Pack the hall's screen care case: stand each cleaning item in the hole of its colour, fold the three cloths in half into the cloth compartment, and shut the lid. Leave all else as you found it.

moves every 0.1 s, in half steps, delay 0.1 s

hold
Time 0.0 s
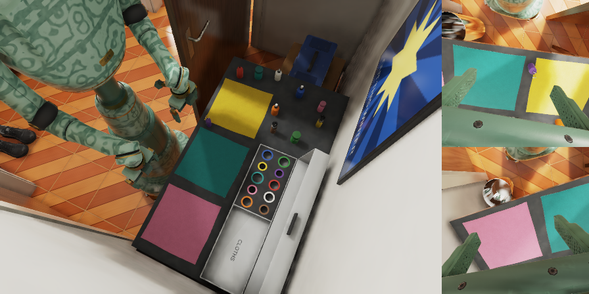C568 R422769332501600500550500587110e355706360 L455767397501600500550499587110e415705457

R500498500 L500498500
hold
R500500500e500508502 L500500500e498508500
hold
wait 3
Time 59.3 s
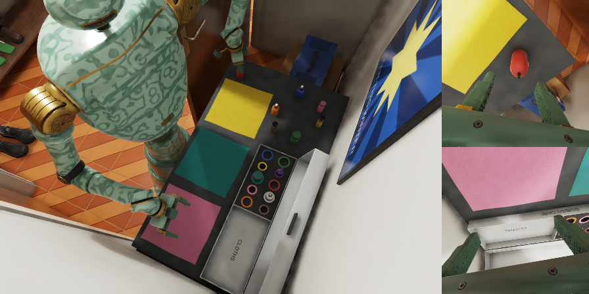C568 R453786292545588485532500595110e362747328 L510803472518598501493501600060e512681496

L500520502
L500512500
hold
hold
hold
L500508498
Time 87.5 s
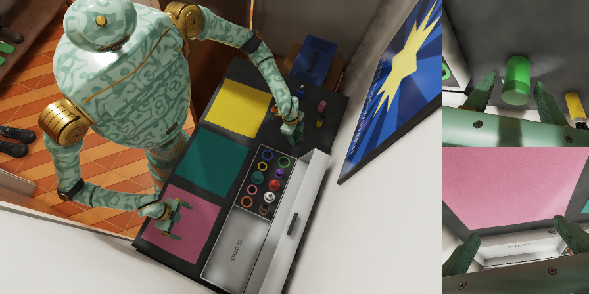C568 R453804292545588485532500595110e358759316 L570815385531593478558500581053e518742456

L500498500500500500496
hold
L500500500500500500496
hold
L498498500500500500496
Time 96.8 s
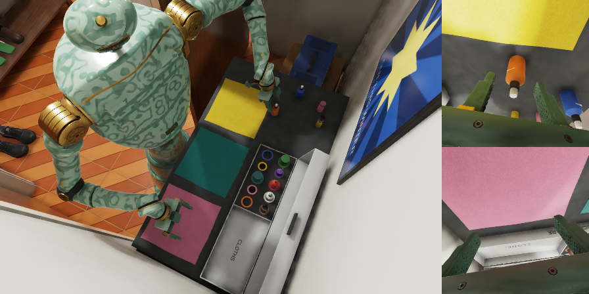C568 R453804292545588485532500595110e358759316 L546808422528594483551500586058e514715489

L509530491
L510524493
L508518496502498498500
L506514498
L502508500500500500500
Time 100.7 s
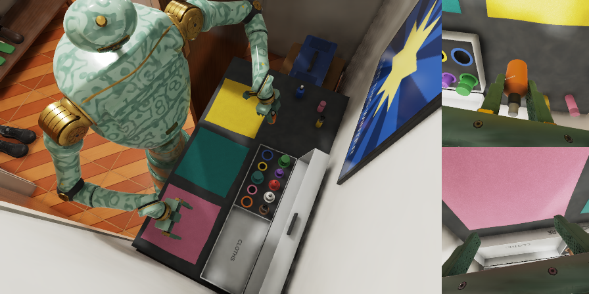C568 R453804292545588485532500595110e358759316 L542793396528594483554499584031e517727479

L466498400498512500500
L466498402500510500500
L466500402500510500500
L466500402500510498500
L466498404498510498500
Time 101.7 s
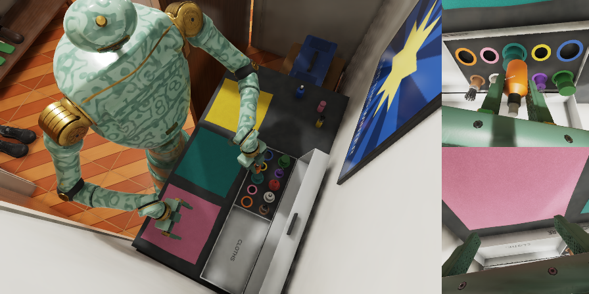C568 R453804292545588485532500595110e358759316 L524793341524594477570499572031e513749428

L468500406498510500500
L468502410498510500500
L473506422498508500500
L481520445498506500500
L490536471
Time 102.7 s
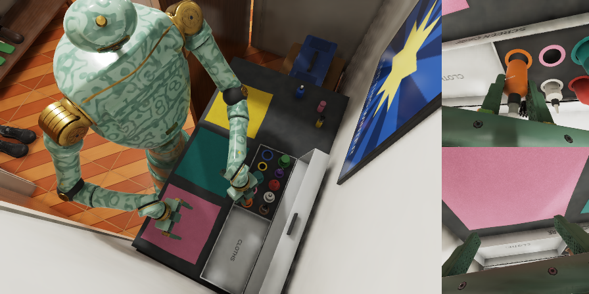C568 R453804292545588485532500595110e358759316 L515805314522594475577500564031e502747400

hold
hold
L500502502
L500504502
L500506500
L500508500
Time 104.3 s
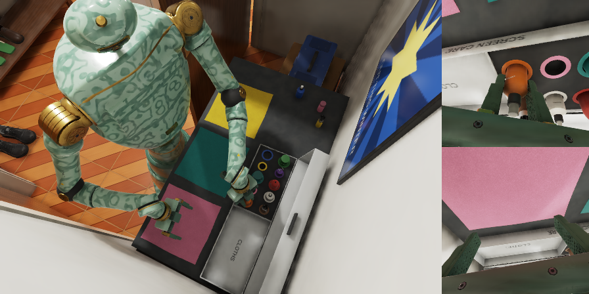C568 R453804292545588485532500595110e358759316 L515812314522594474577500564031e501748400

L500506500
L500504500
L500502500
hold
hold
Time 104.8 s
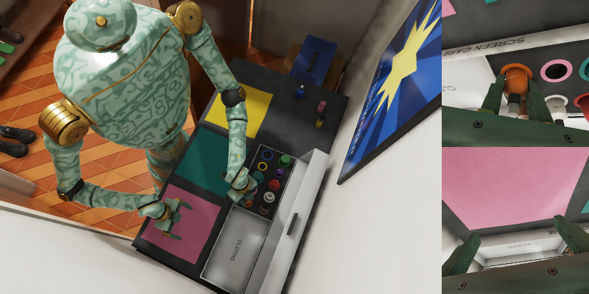C568 R453804292545588485532500595110e358759316 L515814314522594474577500564031e501748399

hold
L500498502500500500529
hold
hold
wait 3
L498488500
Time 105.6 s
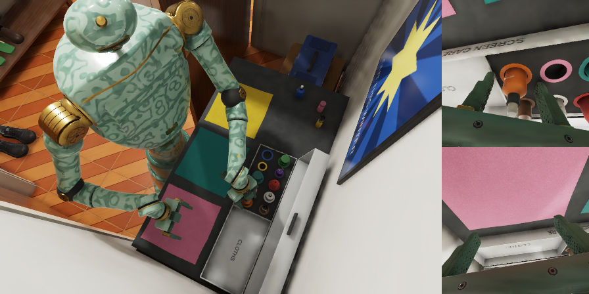C568 R453804292545588485532500595110e358759316 L515814314522594474577500564060e501748400

L498474500
L500458500
L502444502
L509434517
L516432537
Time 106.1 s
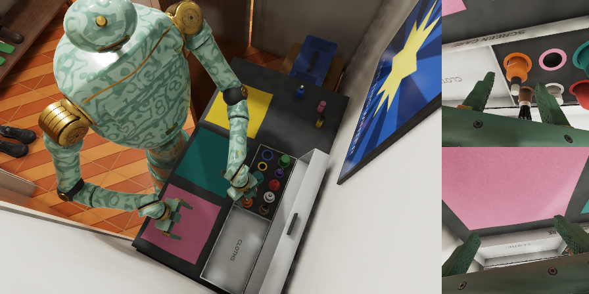C568 R453804292545588485532500595110e358759316 L515805315522594474577500564060e503747401

L528450560500494500500
L539474580500486500500e534506570
L544492591502480500500e531506578
L546498595502478500500e523504583
L544502597502478500500
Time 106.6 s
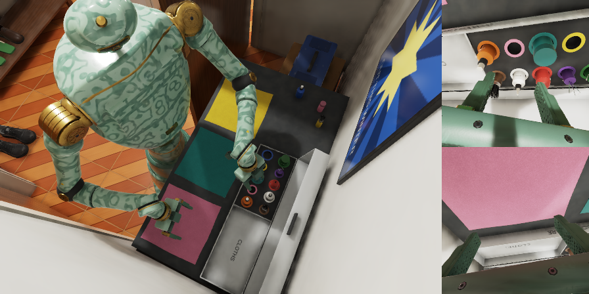C568 R453804292545588485532500595110e358759316 L524794335525594476569500572060e512749422

L544502597500478500500
L546502597500476500500
L546502597502476500500
L546502595502478500500
L546500595502478500500
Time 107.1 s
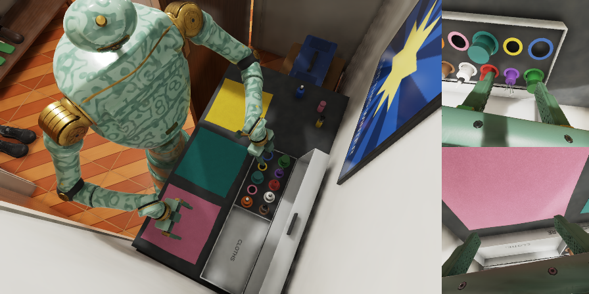C568 R453804292545588485532500595110e358759316 L536794358529594481554500584060e515747441

L544500595502476500500
L544500595500476500500
L544500595500478500500
L544500595500478498500
L544500595500478498500
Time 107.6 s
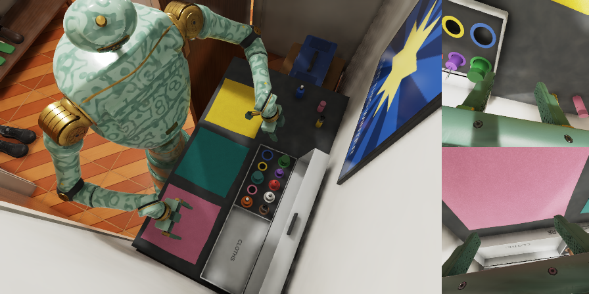C568 R453804292545588485532500595110e358759316 L549794388533594489532500595060e517738467

L544500595502478500500
L544498593502478500500
L544498593500478500500
L544500595500476500500
L544500595500476500500
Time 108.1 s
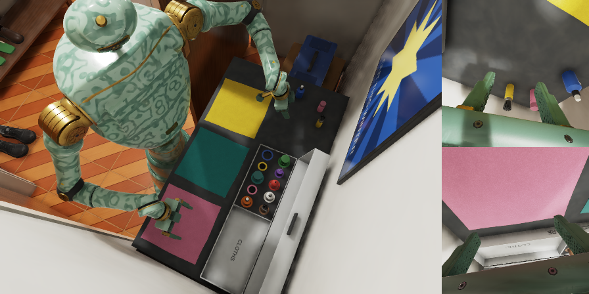C568 R453804292545588485532500595110e358759316 L560794411535594495514500599060e516726480

L542498592500478498500
L539500588500480498500
L533512574502486500500
L528522558502490500500
L521530545
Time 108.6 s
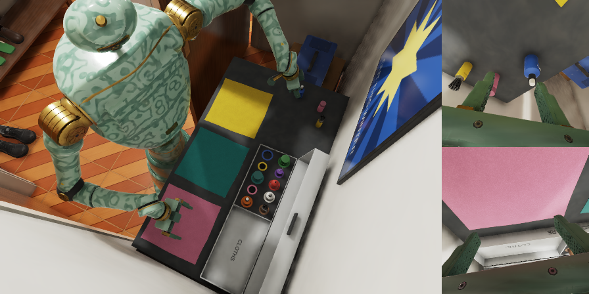C568 R453804292545588485532500595110e358759316 L572796437535593502494500600060e516712489

L514532531
L507528522
L505518514
L502510508
L500502502
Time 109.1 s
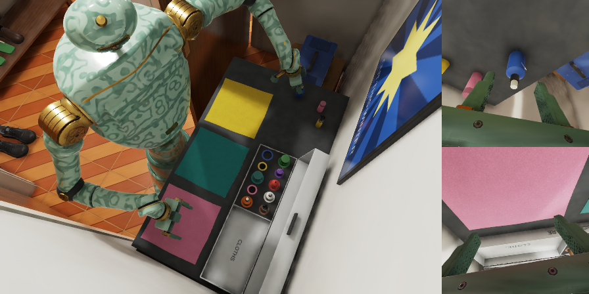C568 R453804292545588485532500595110e358759316 L575803444535593503492500600060e515714489

hold
hold
L504512500
L510524499498500500500
L512532497
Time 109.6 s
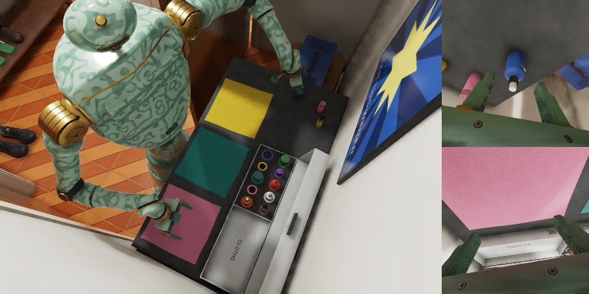C568 R453804292545588485532500595110e358759316 L576805444536593503492500600060e515716489

L514536499
L514534499500500500500
L510528501
L508520502
L506516500
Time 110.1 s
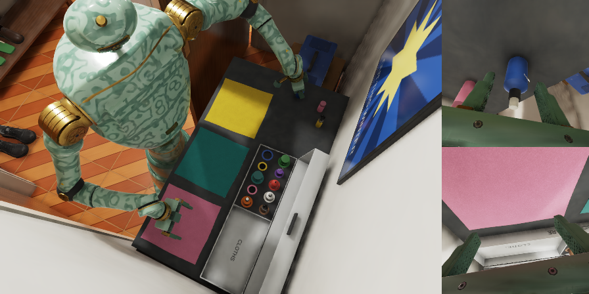C568 R453804292545588485532500595110e358759316 L579814444535594502492500600060e514725484

L504508500
hold
hold
L498498500500500500496
hold
L500500500
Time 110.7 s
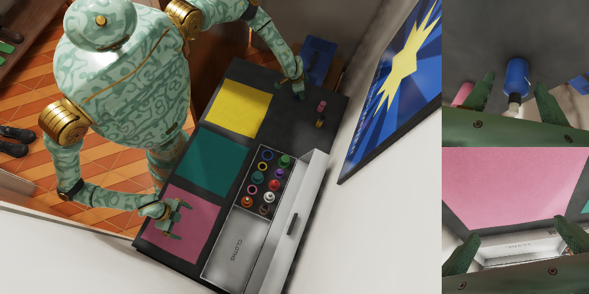C568 R453804292545588485532500595110e358759316 L580815444535594502492500600056e514727483

L500500500500500500496
hold
L500498500500500500496
hold
L500500500500500500496
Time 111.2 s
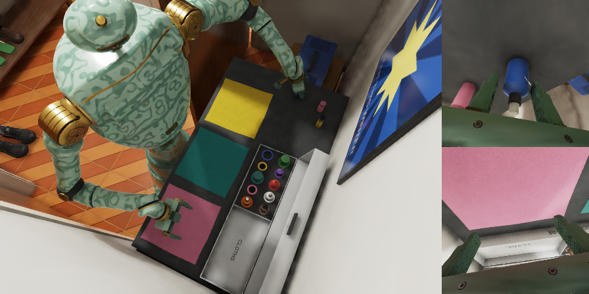C568 R453804292545588485532500595110e358759316 L580815444535594502492500600048e514727483

hold
L500500500500500500496
hold
L498498500500500500496
hold
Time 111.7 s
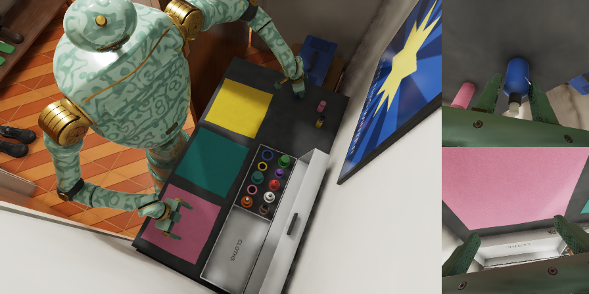C568 R453804292545588485532500595110e358759316 L580816444535594503492500600036e514727483

L500500500500500500496
hold
L500500500500500500496
hold
L500500500500500500496
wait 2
L500486500
L500472500
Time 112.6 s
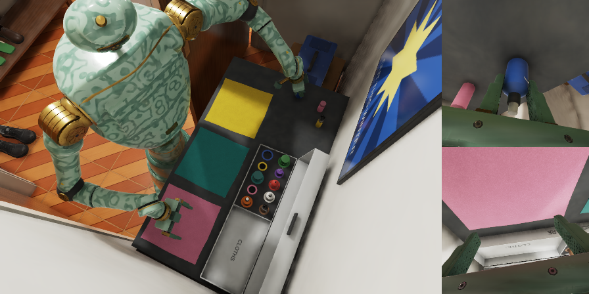C568 R453804292545588485532500595110e358759316 L580815444535594503492500600033e514727483

L498456496
L493444488
L482442469
L471446448
L464462430500508500500
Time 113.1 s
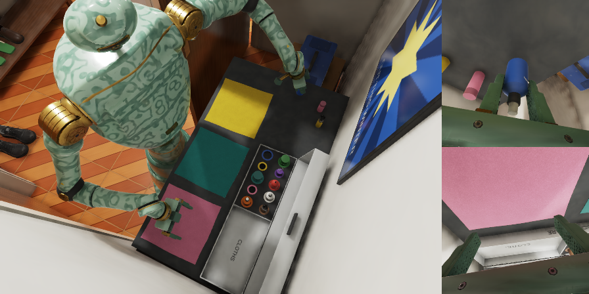C568 R453804292545588485532500595110e358759316 L578803440535594502492500600033e515719486

L459480420500518500500
L457492417500524500500
L455498415500524500500
L455500413498524502500
L453500413498526502500e506536464
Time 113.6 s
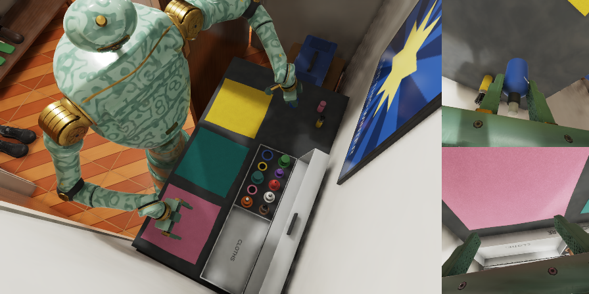C568 R453804292545588485532500595110e358759316 L567798419536593497508500600033e516724482

L453498415500526500500
L455498415500524500500
L455500415498524500500
L453500415498526500500
L453500415500526500500
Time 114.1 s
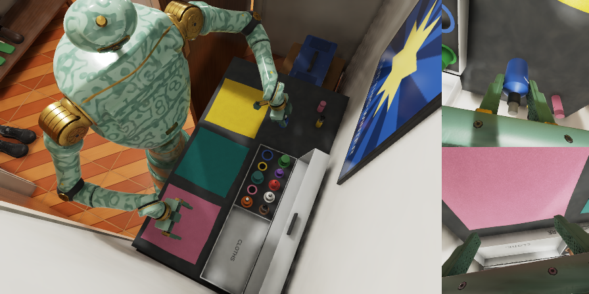C568 R453804292545588485532500595110e358759316 L554798395533594489532500595033e517735470

L455498415500524500500
L455498417498524500500
L457500424498522500500
L464506440500518500500
L475512455500514500500
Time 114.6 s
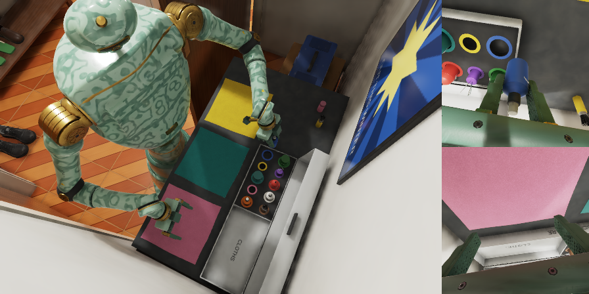C568 R453804292545588485532500595110e358759316 L542798372530594481553500585033e516745454

L484522475
L493530490498502500500
L498526498
L498518500
hold
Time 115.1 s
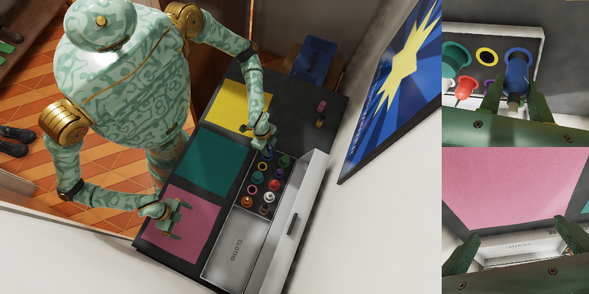C568 R453804292545588485532500595110e358759316 L538804365528594479558501581033e514748449

L500502502
hold
hold
L500502500
L500504500
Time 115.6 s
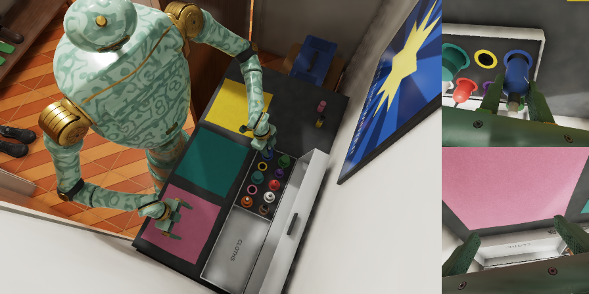C568 R453804292545588485532500595110e358759316 L538805366528594479558501581033e513748449

L498506500
L498508500
L500508500
L500506500
L500506502
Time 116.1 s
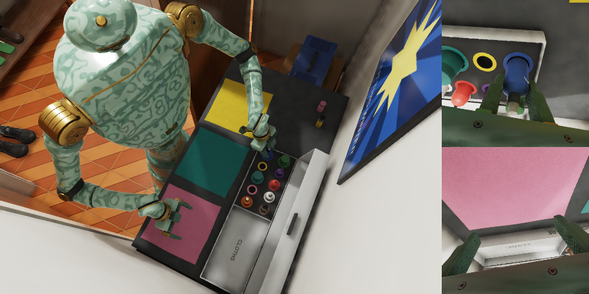C568 R453804292545588485532500595110e358759316 L538808365528594479558501581033e513749448

L500506502
L500508500
L498512500
L500512500
L500512500
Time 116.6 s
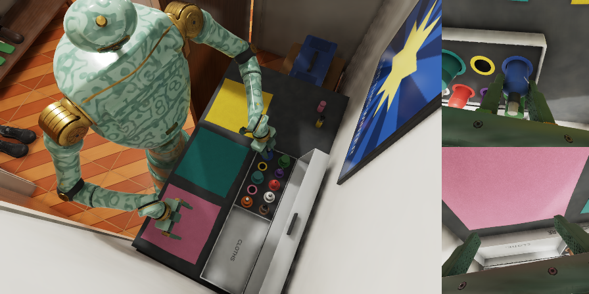C568 R453804292545588485532500595110e358759316 L538810366528594479558501581033e512750448

L498510500
L498508500
L500506500
L500506500
hold
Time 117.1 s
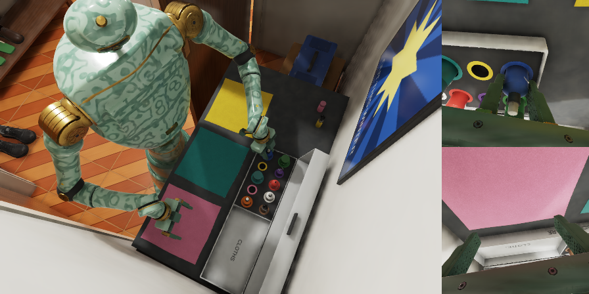C568 R453804292545588485532500595110e358759316 L538813365528594479558501581033e511750448

hold
L498500500500500500515
hold
hold
hold
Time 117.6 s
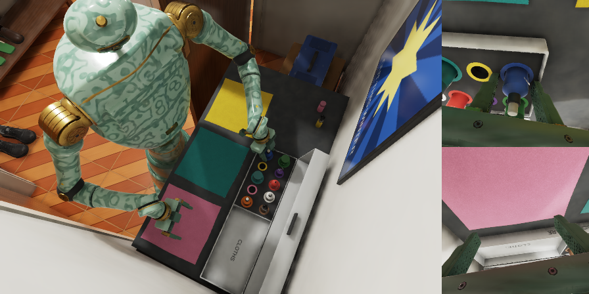C568 R453804292545588485532500595110e358759316 L538814365528594479558501581048e511751448

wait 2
L500488502
L500474502
L502458500
L502444500
L513434511
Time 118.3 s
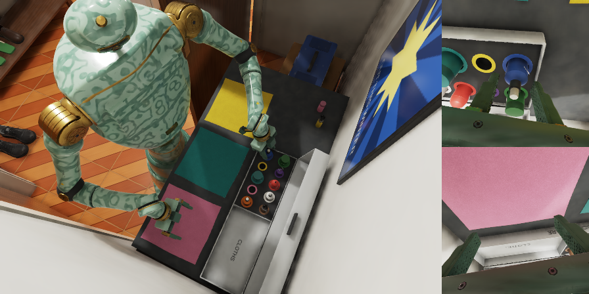C568 R453804292545588485532500595110e358759316 L538805366529593479558501581048e513749449

L528434528
L547452547502494500500
L562476562502490500500e523460547
L570490570500486500500
L573496572500484500500
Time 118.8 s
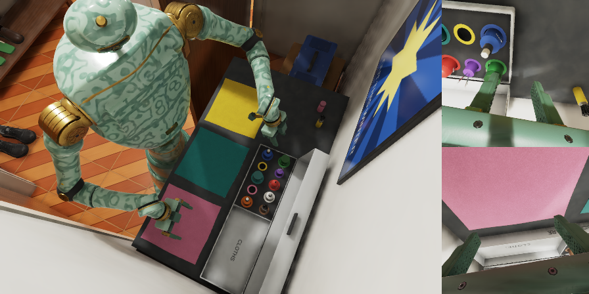C568 R453804292545588485532500595110e358759316 L550794377530593481554500584048e518741457

L573500574500482500500
L573500574500482500500
L573498574500484500500
L571498574500484500500
L571498572500482500500
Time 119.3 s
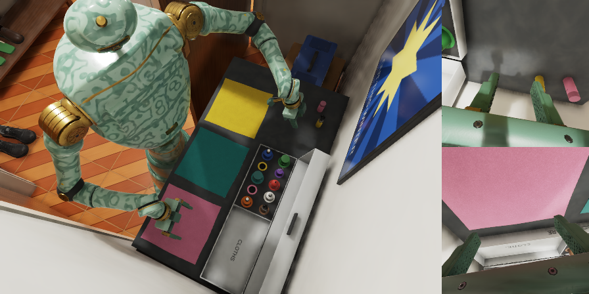C568 R453804292545588485532500595110e358759316 L570794397532594486540501592048e520732468

L571500572500482498500
L569500572500484498500
L566500568500484500500
L558506559500488500500
L545516547502492498500
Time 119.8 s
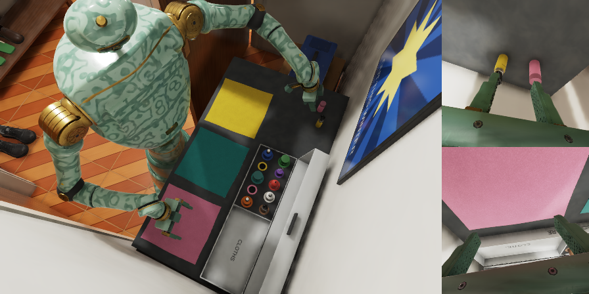C568 R453804292545588485532500595110e358759316 L589794417534594491525501597048e521727473

L534524536
L526526526
L517522517
L511516511
L504508506
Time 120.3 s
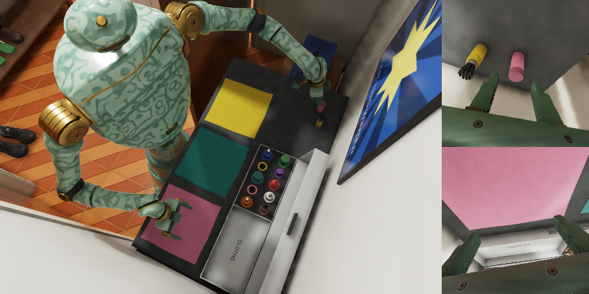C568 R453804292545588485532500595110e358759316 L597801425534594492523500597048e522729470

hold
hold
hold
L506512498
L512524495
L514532495500498500500
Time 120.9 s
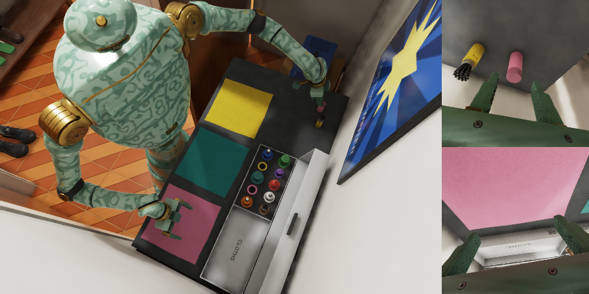C568 R453804292545588485532500595110e358759316 L598804425534594492523500597048e522731467

L514536495
L512532495
L512528497500500500500
L508522498
L506516498
